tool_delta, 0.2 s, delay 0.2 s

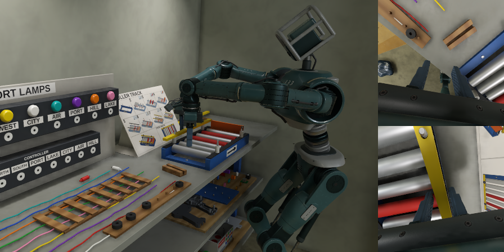R 0 447 1556, 0 100 -1, -86 0 51, 32. L 16 393 1205, 0 100 0, 2 0 100, 44. Base. Camera 1365, 1 27 96, 100 -4 0

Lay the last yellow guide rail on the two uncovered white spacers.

R468519459500500500497 L500500500
